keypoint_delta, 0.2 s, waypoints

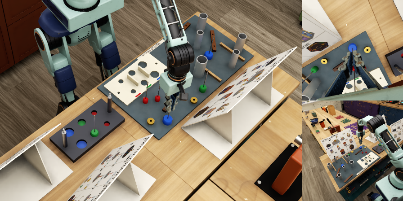R 194 1427 1010, 0 100 0, -85 0 -53, 2. Base. Camera 1539, 7 81 58, 100 -9 0

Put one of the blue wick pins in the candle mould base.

R500479500496500498504500502 B500500500
